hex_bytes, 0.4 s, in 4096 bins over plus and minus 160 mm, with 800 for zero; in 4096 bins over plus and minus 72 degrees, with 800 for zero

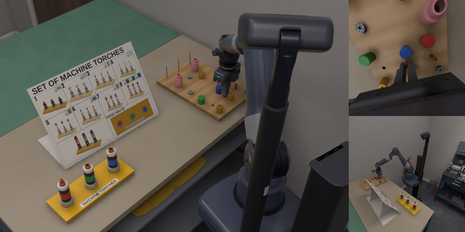R 201 1102 1350, 0 100 0, 68 0 74, 8. Base. Camera 1147, 0 67 74, 100 0 0

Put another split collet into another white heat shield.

7E76DF6B38017FF7F9FFF800800800
